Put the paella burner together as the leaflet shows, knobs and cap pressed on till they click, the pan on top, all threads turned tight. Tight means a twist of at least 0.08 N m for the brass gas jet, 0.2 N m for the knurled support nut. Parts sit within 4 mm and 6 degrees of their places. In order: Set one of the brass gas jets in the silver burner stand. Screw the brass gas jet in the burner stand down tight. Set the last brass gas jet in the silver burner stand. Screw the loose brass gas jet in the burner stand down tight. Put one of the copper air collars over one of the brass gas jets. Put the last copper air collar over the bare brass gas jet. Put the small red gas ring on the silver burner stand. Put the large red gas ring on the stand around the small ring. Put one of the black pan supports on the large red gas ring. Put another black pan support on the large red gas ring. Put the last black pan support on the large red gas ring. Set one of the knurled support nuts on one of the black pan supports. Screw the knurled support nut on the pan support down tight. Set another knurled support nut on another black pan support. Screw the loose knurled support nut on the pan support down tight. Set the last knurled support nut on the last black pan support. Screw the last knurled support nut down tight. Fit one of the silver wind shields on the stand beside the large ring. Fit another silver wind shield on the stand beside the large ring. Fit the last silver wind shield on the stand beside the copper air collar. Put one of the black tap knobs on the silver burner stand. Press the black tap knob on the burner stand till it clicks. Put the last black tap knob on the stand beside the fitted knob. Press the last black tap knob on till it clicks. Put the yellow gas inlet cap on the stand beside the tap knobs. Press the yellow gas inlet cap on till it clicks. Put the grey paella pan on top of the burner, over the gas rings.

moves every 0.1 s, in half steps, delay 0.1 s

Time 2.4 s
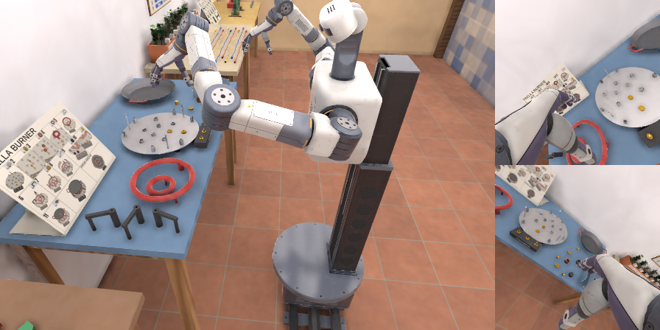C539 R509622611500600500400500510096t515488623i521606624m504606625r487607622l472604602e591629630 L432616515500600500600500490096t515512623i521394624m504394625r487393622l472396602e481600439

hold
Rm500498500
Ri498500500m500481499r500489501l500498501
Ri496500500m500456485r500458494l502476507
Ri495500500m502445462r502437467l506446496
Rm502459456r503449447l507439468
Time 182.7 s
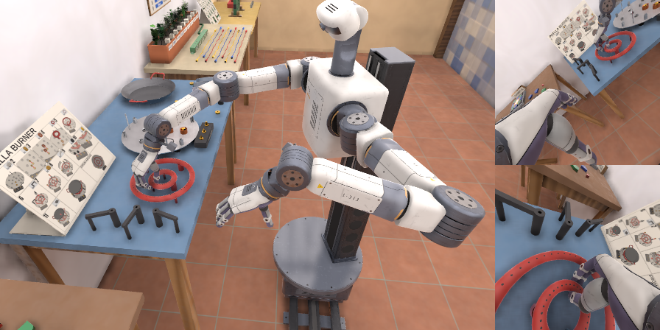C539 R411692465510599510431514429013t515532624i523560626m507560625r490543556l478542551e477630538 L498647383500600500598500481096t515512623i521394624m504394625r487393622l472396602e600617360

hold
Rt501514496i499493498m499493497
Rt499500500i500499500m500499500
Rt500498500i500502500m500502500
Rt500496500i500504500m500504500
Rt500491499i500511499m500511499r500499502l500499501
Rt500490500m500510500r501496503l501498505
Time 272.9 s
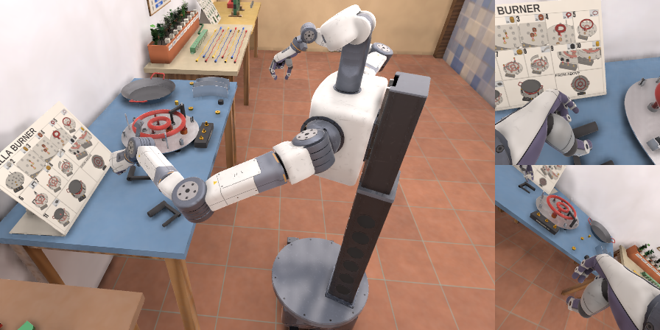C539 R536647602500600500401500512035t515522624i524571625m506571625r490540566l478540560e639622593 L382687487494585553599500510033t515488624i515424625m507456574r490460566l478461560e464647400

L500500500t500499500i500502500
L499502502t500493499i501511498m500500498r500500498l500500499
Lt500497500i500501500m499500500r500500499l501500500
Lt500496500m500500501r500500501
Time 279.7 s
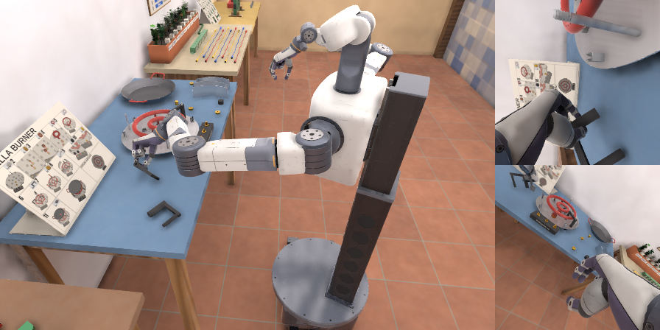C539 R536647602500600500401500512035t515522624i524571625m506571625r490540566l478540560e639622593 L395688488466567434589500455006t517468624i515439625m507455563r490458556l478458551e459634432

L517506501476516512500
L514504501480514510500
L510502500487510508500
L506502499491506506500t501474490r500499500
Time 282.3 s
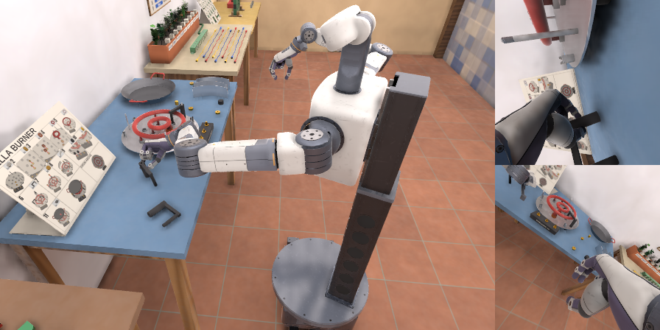C539 R536647602500600500401500512035t515522624i524571625m506571625r490540566l478540560e639622593 L398691489452553430583500444007t514468624i515439625m507455563r490457556l478458551e459637433

L502502507t503484495i503515495
L502502507t502484495i502514495
L502502507t502485495i502513495
L502502507t502485496i502513496
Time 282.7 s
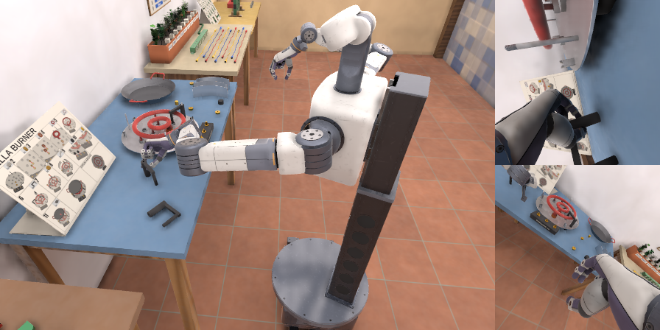C539 R536647602500600500401500512035t515522624i524571625m506571625r490540566l478540560e639622593 L399691490452553429583500444007t515469624i515439625m507455563r490457556l478458551e460637434

Lt502486496i502512496
hold
hold
Lt501493498i501506498
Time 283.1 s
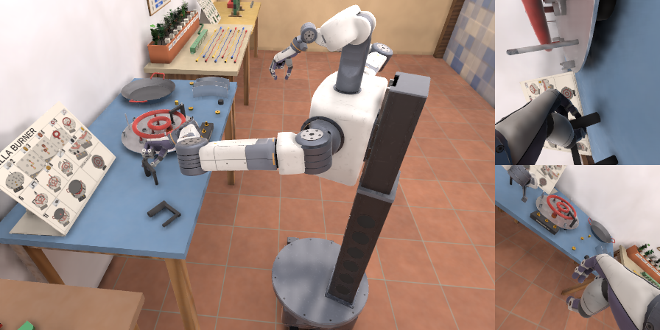C539 R536647602500600500401500512035t515522624i524571625m506571625r490540566l478540560e639622593 L399691491452553429583500444007t515469624i516439625m507455563r490457556l478458551e460637435

Lt501500500i501500500
Lt500502500i500498500
Lt500504500i500496500
Lt500509500i500491500m500500502r500501502l500501501
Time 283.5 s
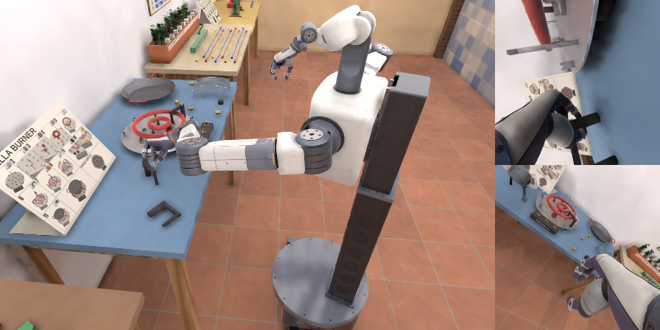C539 R536647602500600500401500512035t515522624i524571625m506571625r490540566l478540560e639622593 L399691491452553429583500444010t515471624i516437625m507455563r490457556l478458551e460637435

Li499491500m500501506r500500504l501502505
L500500500t500505500i499494500r500501504l500501503
Lm499500506l501502504
Lm499500506r500503504l501502503
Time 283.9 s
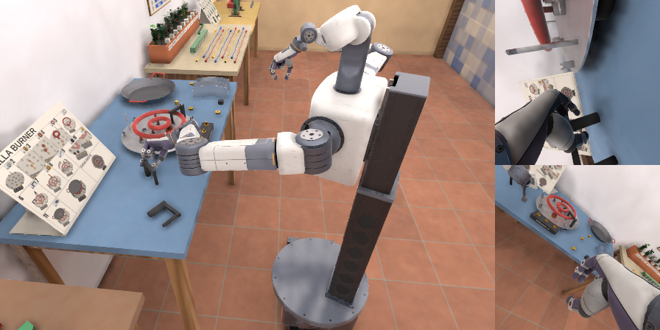C539 R536647602500600500401500512035t515522624i524571625m506571625r490540566l478540560e639622593 L399691491453553429583500444022t515479624i515428625m507456569r490458560l478460555e460637435

Lm500501505r500502504l501501504
Lr500501504
Lr500500502
Lr500500502l500500501
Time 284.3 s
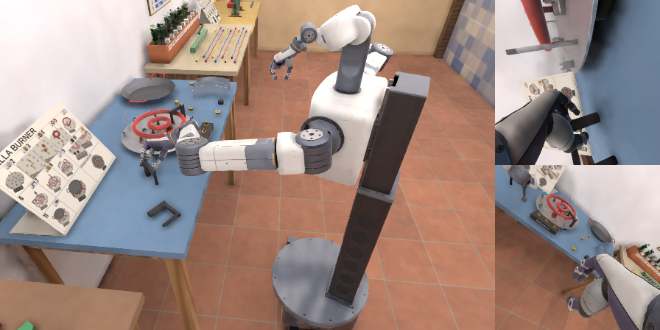C539 R536647602500600500401500512035t515522624i524571625m506571625r490540566l478540560e639622593 L399691491453553429583500444022t515479624i515427625m507457574r490460565l479461559e460637435

hold
L504496505
L509490514
L513482522
L515476524
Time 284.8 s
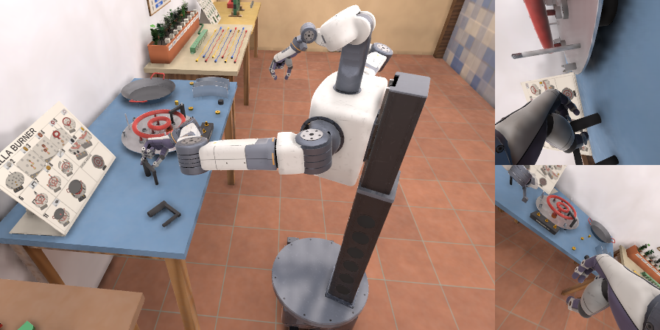C539 R536647602500600500401500512035t515522624i524571625m506571625r490540566l478540560e639622593 L401689493452553430583500444022t515479624i515427625m507457574r490460566l479461560e460637437

L511470518
L509464512
L506464509
L505466506
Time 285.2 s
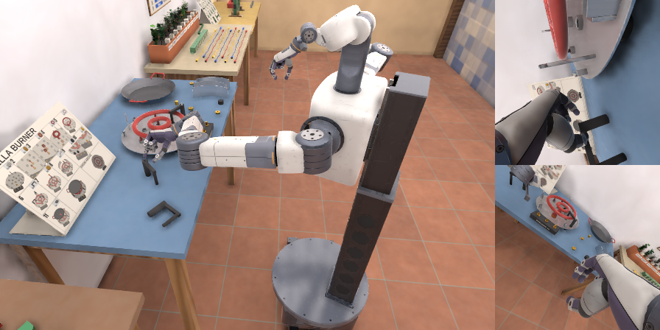C539 R536647602500600500401500512035t515522624i524571625m506571625r490540566l478540560e639622593 L403682496453553430583500444022t515479624i515427625m507457574r490460566l479461560e460634438

L504474505
hold
hold
hold
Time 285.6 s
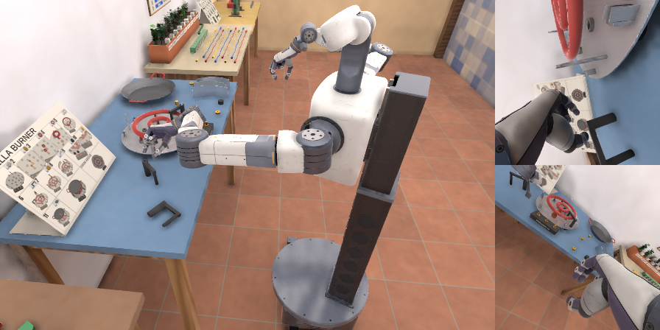C539 R536647602500600500401500512035t515522624i524571625m506571625r490540566l478540560e639622593 L403679497452553430583500444022t515479624i515427625m507457574r490460566l479461560e459632438

L500500500
L501498498t500501500i500499500
L506484482504500498500
L513472460505500496500e490476447
L523474430509502494500e488472413
L531486410512504491500
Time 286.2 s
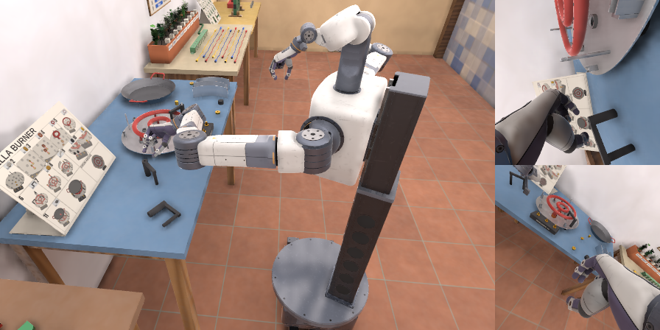C539 R536648602500600500401500512035t515522624i524571625m506571625r490540566l478540560e639622593 L406676490453556432583500444023t515480624i515426625m507457574r490460566l479461560e458629428

L534492400516504489500
L534494400516502489500
L534496400513502490500
L534496400513502490500
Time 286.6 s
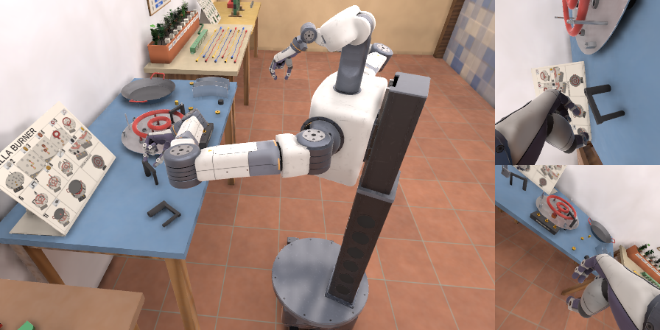C539 R536647602500600500401500512035t515522624i524571625m506571625r490540566l478540560e639622593 L412675472455565439581501442023t515480624i515426625m507457574r490460566l479461560e459627403

L534502400513504490500e540492382
L532510401513504490500e547490385
L529530412512502491500
L526548427509502492500
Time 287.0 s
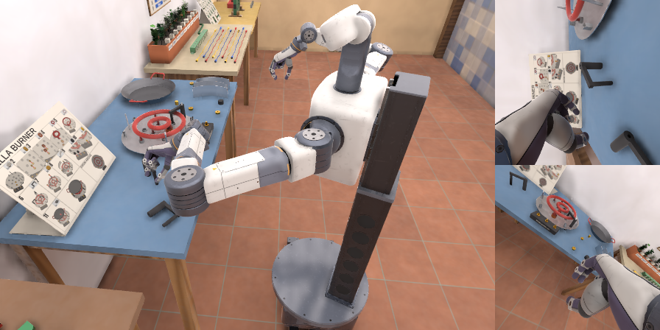C539 R536648602500600500401500512035t515522624i524571625m506571625r490540566l478540560e639623593 L418676452458573446579501439023t515480624i515426625m507457574r490460566l479461560e468626380

L518556451505502494500
L508552476502500497500
L503534492
hold
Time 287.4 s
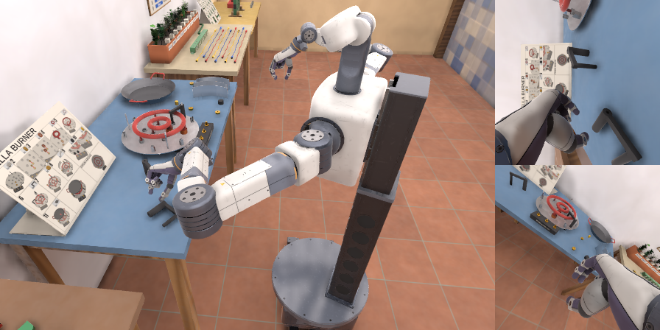C539 R536647602500600500401500512035t515522624i524571625m506571625r490540566l478540560e639622593 L421687443461576449579500439023t515480624i515426625m507457574r490460566l479461560e472629373

L500502500
hold
hold
L498516499
L498532499
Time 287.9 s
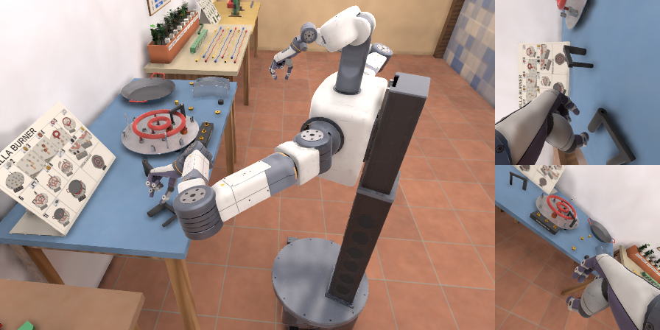C539 R536647602500600500401500512035t515522624i524571625m506571625r490540566l478540560e639622593 L421687443461576449579500439023t515480624i515426625m507457574r490460566l479461560e472630373

L498544499
L500542500
L500536500
L500524500
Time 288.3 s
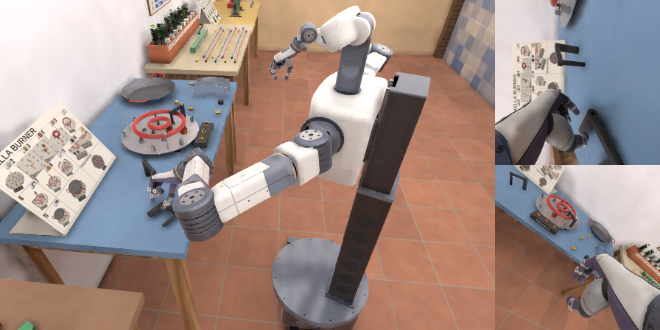C539 R536647602500600500401500512035t515522624i524571625m506571625r490540566l478540560e639622593 L421696443461576449579500439023t515480624i515426625m507457574r490460566l479461560e472633374

L500514500
hold
L500500500501502498500
hold
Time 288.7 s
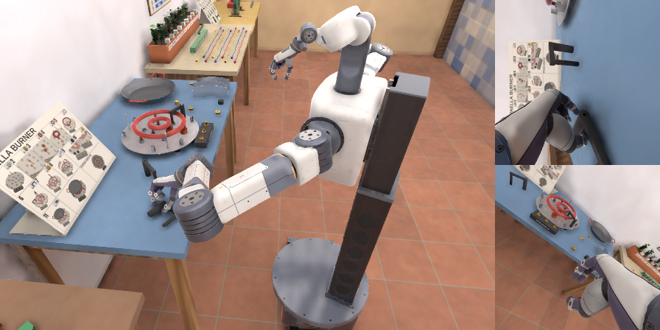C539 R536647602500600500401500512035t515522624i524571625m506571625r490540566l478540560e639622593 L421698443461577449579500439023t515480624i515426625m507457574r490460566l479461560e472634374

hold
hold
Lt500495500i500504500
hold
Lt500495500i500504500
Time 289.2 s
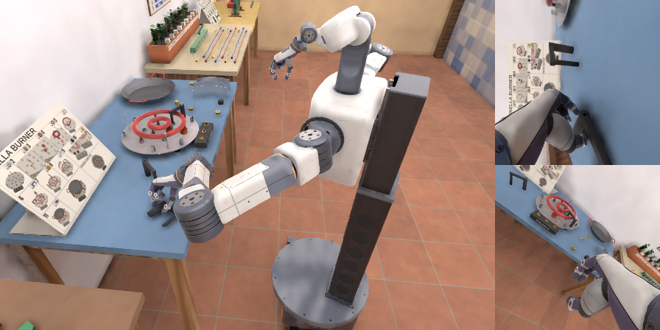C539 R536647602500600500401500512035t515522624i524571625m506571625r490540566l478540560e639622593 L421698443461577450579500438019t515477624i515429625m507457574r490460566l479461560e472634374

Lt500496500i500504500
Lt500496500i500504500
Li500504500
Lt500496500i500504500
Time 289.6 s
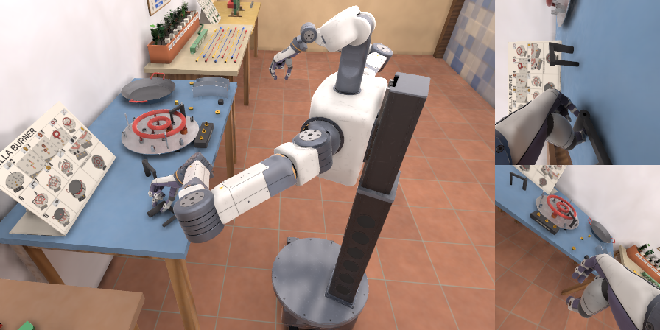C539 R536647602500600500401500512035t515522624i524571625m506571625r490540566l478540560e639622593 L421698443461577450579500438012t515472624i515433625m507457574r490460566l479461560e472634374

Lt500496500i500504500
Lt500496500i500504500
Lt500501500i500505500
Lt501491497i501509497m500500499r500500499l500500499
Lt502480493i503519493m500500497r500500497l500500497
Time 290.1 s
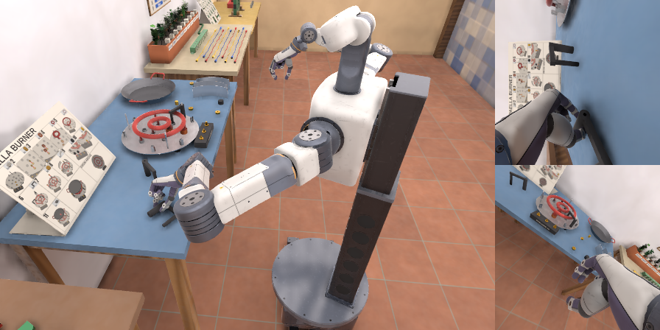C539 R536647602500600500401500512035t515522624i524571625m506571625r490540566l478540560e639622593 L421698443461577450579500438008t515471624i515437626m507457574r490460566l479461559e472634374

Lt504471489i505525489l501500497
Lt503473489m500500497r500500497
Lt504473489i505525489m500500497r500500497l501499497
Lm500500497
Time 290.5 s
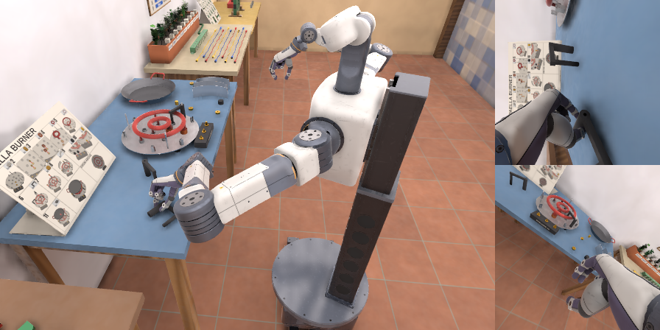C539 R536647602500600500401500512035t515522624i524571625m506571625r490540566l478540560e639622593 L421698443461577449579500438006t515468624i515438625m507457570r490460562l479461556e472634374

Lm500500497r500500497
Lm500500497r500500497l500500498
hold
L500500500502498501500m500500497r500499498l500500498
L498496499508496496500
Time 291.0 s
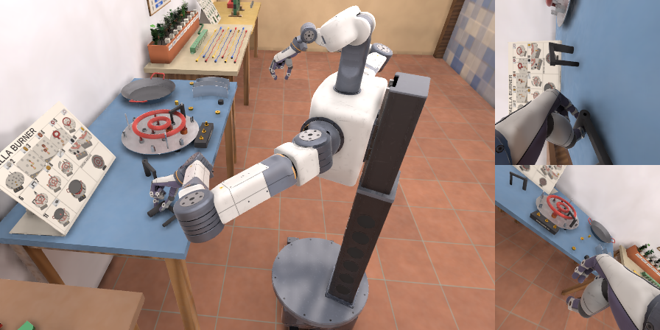C539 R536647602500600500401500512035t515522624i524571625m506571625r490540566l478540560e639622593 L421698443461577450579500438006t515468624i515438625m507456566r490460559l479460553e472634374

L498488499516496489500
L495482496522494484500m500499498r499499499l500499499e513480480
L498480496526492482500
L495484496526490482500
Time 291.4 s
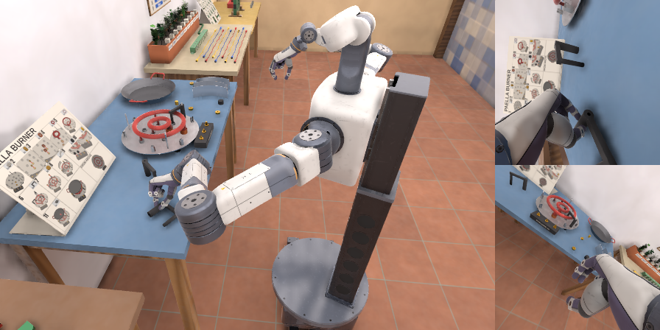C539 R536647602500600500401500512035t515522624i524571625m506571625r490540566l478540560e639622593 L421695443469585457581501441000t514461621i517446623m507456563r490459557l479459552e474630370

L496488495525490484500t503483493i503516493r500499499l500499499
L495488496522488487500t502492497i502510496l500499500
L498486496521488489500t502490497i502511496r500498499
L497488498522488487500t501504504i499495503m499501512r500502510l501503509
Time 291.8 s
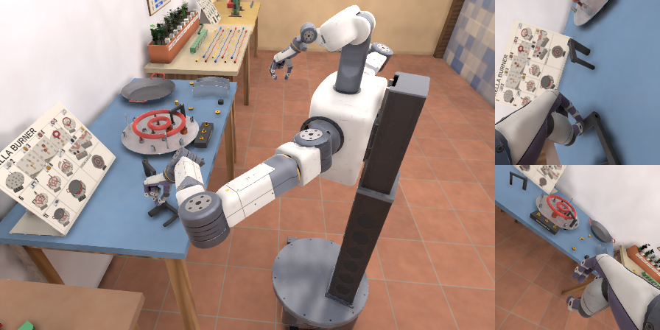C539 R536647602500600500401500512035t515522624i524571625m506571625r490540566l478540560e639622593 L421693443483594472586501449000t515457621i517448622m507456563r490458556l478458551e477629367

L498490496520490490500t500504504
L498496499t500502502i499498502
L500498500504498498500t500497501i500502501
hold
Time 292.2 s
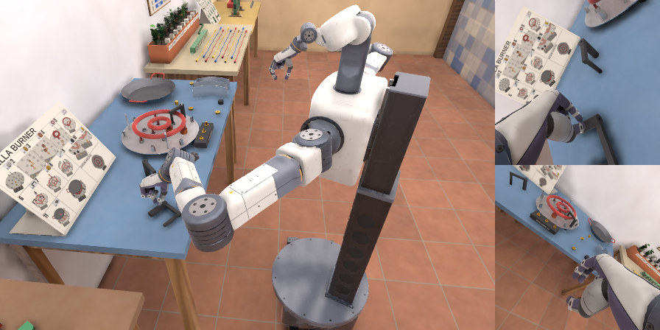C539 R536647602500600500401500512035t515522624i524571625m506571625r490540566l478540560e639622593 L421692443488597480588501453000t515460624i516444625m506457574r490460566l479461560e478629365

Li500505500
Lt501493498i501507498m500500499r500500499l500499499
L500484500t502482493i503518493m500500497r500500497l500500498
L500464500l501500497
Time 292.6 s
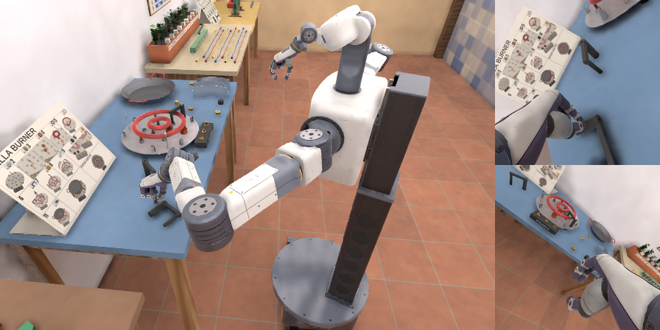C539 R536647602500600500401500512035t515522624i524571625m506571625r490540566l478540560e639622593 L421691443489597480588501453000t515458625i516447626m506457574r490460566l479461559e478628364

L500450500t501492497i501507497m500500497r500500497l501499497
L500454500t501496499i501503499m500500497r500500497l501499497
L500468500t501496498m500500497r500500497
Lt501496498m500500497r500499498l500500498
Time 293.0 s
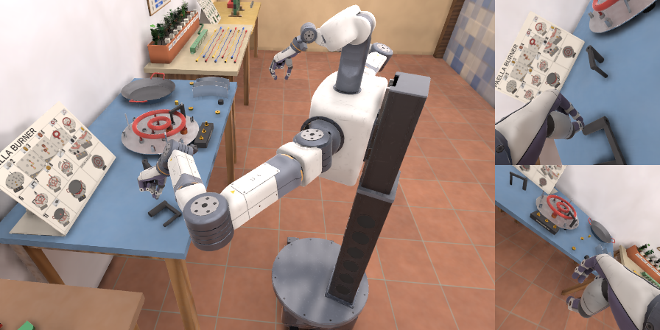C539 R536647602500600500401500512035t515522624i524571625m506571625r490540566l478540560e639622593 L421682443489597480588501453000t514457624i516446626m506456570r490460562l479460556e479626364

L500498500l500499499
Lt501496499
hold
Lt500497499i500503499
Lt500505501i500492502m500501507
Lt500523503i501476503m499499526r500500501l501500501
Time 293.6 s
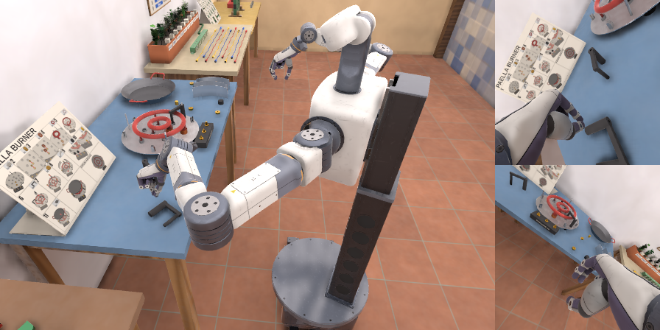C539 R536647602500600500401500512035t515522624i524571625m506571625r490540566l478540560e639622593 L421682443489597480588501453000t515460625i517442627m506458572r490459560l479459554e479626364

Lt498543501i504460501m499471551r500500502l500500502
Lt501545498i506457496m500448548r500500504l500501502
Lt501532497i506472496m501442529l499501502
Lt501517496i504485496m501463507l500500502
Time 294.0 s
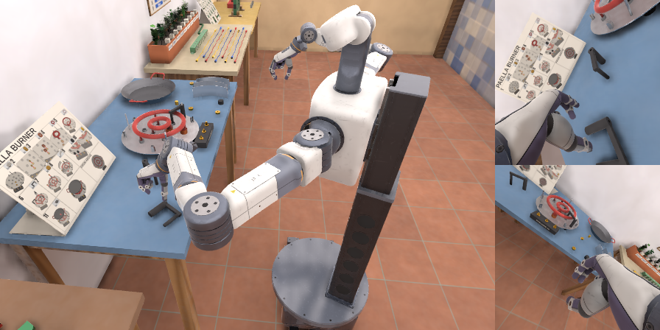C539 R536647602500600500401500512035t515522624i524571625m506571625r490540566l478540560e639622593 L421682443489597480588501453092t515507624i523396625m506404626r490459564l478460557e479626364

Lt500508498m501482500r500500502l500500502
Li501498499
Lt500501500i500501500
Li500501500l500501501
Lt500497501i500503501m500502500
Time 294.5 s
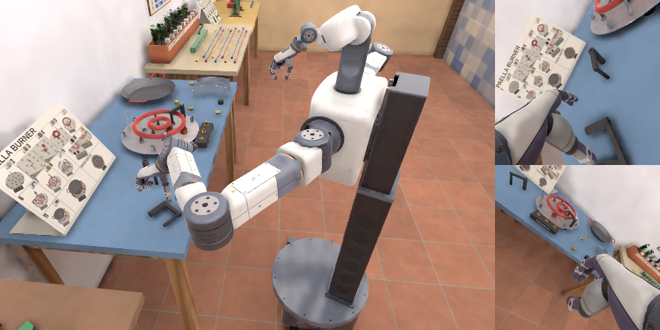C539 R536647602500600500401500512035t515522624i524571625m506571625r490540566l478540560e639622593 L421682443489597480588501453096t515512623i524395624m506394625r490459566l478460559e479626364

L503504502496504502500t500488501i500517501m500512500
L505512506492510504500
L508518509488514506500t500487500i500513500m500512500l501500500
L510522510487518508500t500489500i500512500m500512500
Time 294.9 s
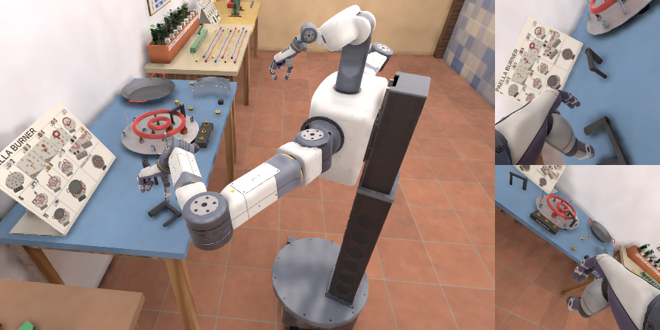C539 R536647602500600500401500512035t515522624i524571625m506571625r490540566l478540560e639622593 L422684444484596475585500447073t515498624i524412625m506408625r490459566l479461559e478627364

L511520508487518508500t500487500i500513500m500512500
L508518506488514506500t500486500i500512500m500512500
L505510504492510504500t500488500i500505500m500512500
Lt500501500i500501500m500501500
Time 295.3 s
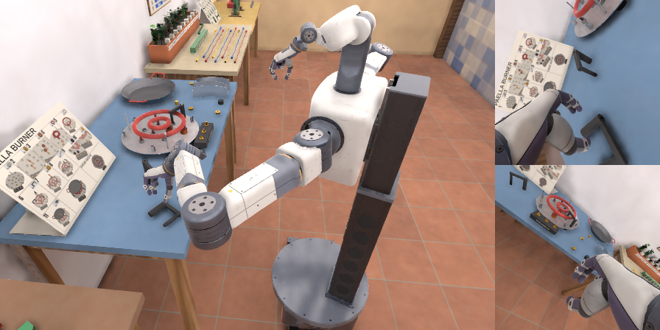C539 R536647602500600500401500512035t515522624i524571625m506571625r490540566l478540560e639622593 L423687445478593470579500439044t515483624i524425625m506423625r490459566l479461559e478628366

Lt501493499i499506499m500504499r500500499l500500499
L500500500t500497500i500502500m500504500r500501500l500500501
Lm500505500l500500501
Lt500494499i500503500m500503499l500499500
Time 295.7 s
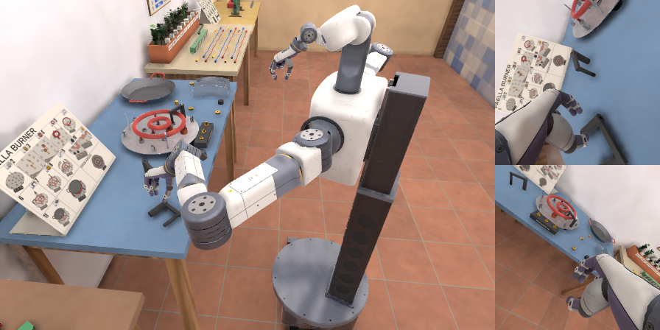C539 R536647602500600500401500512035t515522624i524571625m506571625r490540566l478540560e639622593 L423687445478593470579500439038t515480624i524427625m506426625r490460566l479461560e478628365

L498506499499500502500t500499500i500499500m500501500l500499500
L496520495t500501500l501500500
L496536492500502503500l500501500
L496544495
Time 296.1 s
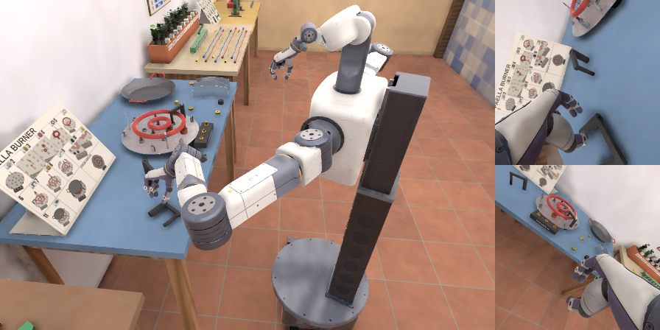C539 R536647602500600500401500512035t515522624i524571625m506571625r490540566l478540560e639622593 L422691444477593470579500439037t515479624i524427625m506427625r490460566l479461560e478629365

L497542498
L500534500
L500524500
L500512500
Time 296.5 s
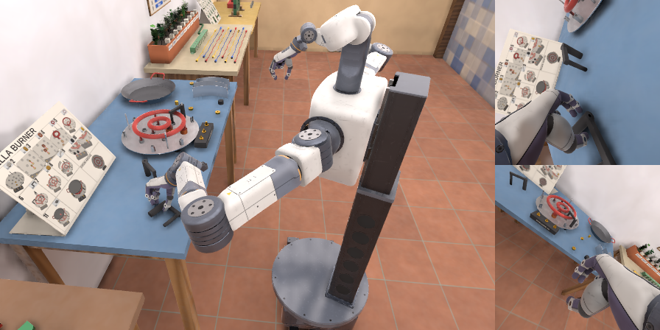C539 R536647602500600500401500512035t515522624i524571625m506571625r490540566l478540560e639622593 L422698444476593471579501438038t515480624i524427625m506427625r490460566l479461559e478631366

hold
hold
Lt500495500i500504500m500505500
hold
Lm500505500
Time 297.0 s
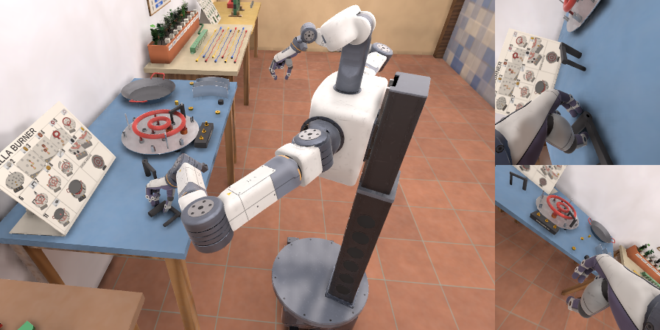C539 R536647602500600500401500512035t515522624i524571625m506571625r490540566l478540560e639622593 L422698444476593471579501438034t515478624i523428625m506429625r490460566l479461559e478632366

Lt500496500i500504500m500505500
Li500504500m500505500
Lt500497500i500504500m500505500
Lt500496500i500504500m500505500
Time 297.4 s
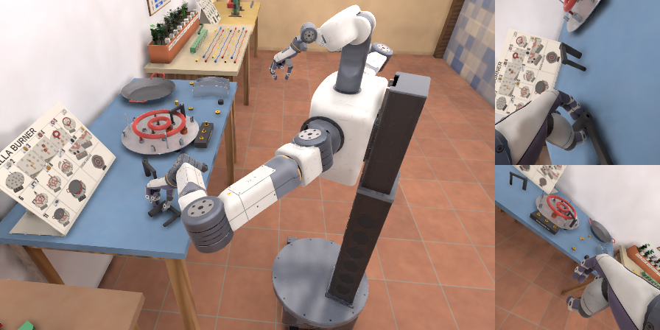C539 R536647602500600500401500512035t515522624i524571625m506571625r490540566l478540560e639622593 L422698444476593471579501438025t515473624i523432625m506436625r490460566l479461559e478632366

Li500504500m500505500
Lt500496500i500505500m500501500
Lt500501500i500505500m500500499
Li500505500
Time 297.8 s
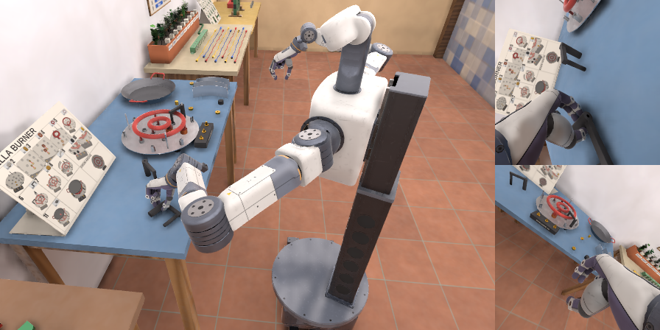C539 R536647602500600500401500512035t515522624i524571625m506571625r490540566l478540560e639622593 L422698444476593471579501438019t515471625i523436625m506438626r490460566l479461559e478631366

Li500505500
Li500504500
Lt501492498i500504498m500503499r500499500
Lt501482495i499508497m500507497r500499498l501499498
Lt502475491i498512495m499511495r500500497
Lt502477492m499510496r500500497l501500497
